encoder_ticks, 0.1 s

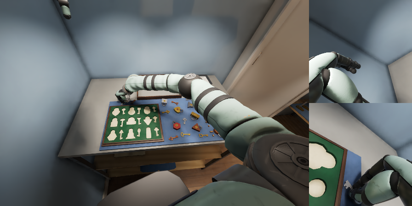R joints 78 28 -85 56 100 -38 7, 619 -37 22, 0 0 -100, 70 72 0, 0, tips 14 32 104, 14 45 106, 5 37 60. L joints 150 42 -102 83 132 -100 100, 479 28 515, 13 15 -98, -98 -10 -15, 81, tips 13 10 103, 18 -89 104, 3 -90 105. Torso joints 288. Base. Head -22 45. Camera 110 -31 564, 60 -27 -76, -38 -93 3
2938,2369,1075,2690,3182,1611,2128,0,14,32,104,14,45,106,5,37,60,3754,2525,887,2995,3555,908,3191,81,13,10,103,18,-89,104,3,-90,105,288,0,0,2048,1795,2557

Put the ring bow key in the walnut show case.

2909,2351,1148,2636,3283,1550,1928,0,13,34,104,14,43,105,5,37,60,3754,2525,887,2995,3555,908,3191,81,13,10,103,18,-89,104,3,-90,105,288,0,0,2048,1796,2557
